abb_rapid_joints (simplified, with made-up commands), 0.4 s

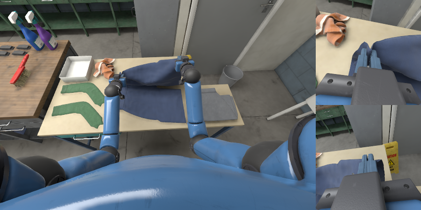R joints -4 13 111 -1 -54 1, 690 -172 1086, 94 6 -34, 6 -100 0, 2. L joints -1 8 100 1 -46 -1, 679 203 967, 88 -3 -47, -3 -100 0, 11. Torso joints 699. Base. Camera 96 -4 1606, 48 -3 -88, -6 -100 0
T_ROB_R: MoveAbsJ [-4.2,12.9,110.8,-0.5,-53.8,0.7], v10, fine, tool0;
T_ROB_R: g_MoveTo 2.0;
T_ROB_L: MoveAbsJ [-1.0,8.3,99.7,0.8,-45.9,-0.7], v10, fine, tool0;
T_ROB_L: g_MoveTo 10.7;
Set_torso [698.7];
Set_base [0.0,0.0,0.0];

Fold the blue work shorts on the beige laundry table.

T_ROB_R: MoveAbsJ [-4.3,11.8,111.0,-0.7,-51.8,0.7], v20, fine, tool0;
T_ROB_R: g_MoveTo 0.0;
T_ROB_L: MoveAbsJ [-1.3,7.6,100.2,-0.1,-45.2,0.3], v10, fine, tool0;
T_ROB_L: g_MoveTo 6.0;
Set_base [-0.2,0.0,0.0];
